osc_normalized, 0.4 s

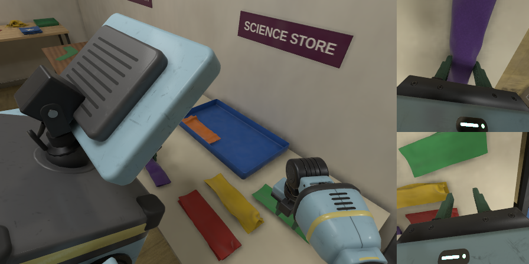R 543 -271 127, 9 -1 -100, -6 -100 0, 45. L 402 283 19, 0 -1 -100, -99 15 0, 48. Base. Camera 106 -358 714, 53 58 -62, 75 -66 2

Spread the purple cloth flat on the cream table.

[0.000, 0.000, 0.000, 0.000, 0.000, 0.000, 0.19, -0.003, 0.003, 0.109, 0.000, 0.000, 0.000, 0.21, 0.000, 0.000, 0.000]
